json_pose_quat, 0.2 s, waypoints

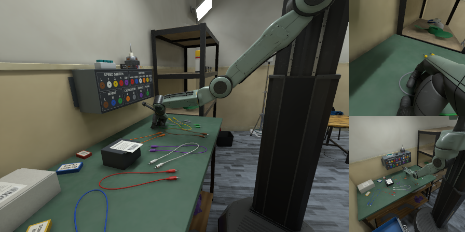R 227 -717 798, 15 -37 -92, -93 -38 0, 11, tips 22 35 129, 24 78 131, 8 53 90, -14 48 80. Base. Camera 868 90 1173, -69 -67 -28, -69 73 -3
{"arm": {"position": [0.227, -0.717, 0.798], "rotation": [0.115, 0.813, -0.545, 0.171], "gripper": 0.011, "thumb": [0.022, 0.035, 0.129], "index": [0.024, 0.078, 0.131], "middle": [0.008, 0.053, 0.090], "ring": [-0.014, 0.048, 0.080]}, "base": [0.000, 0.000, 0.000]}

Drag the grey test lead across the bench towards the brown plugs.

{"arm": {"position": [0.228, -0.717, 0.797]}}
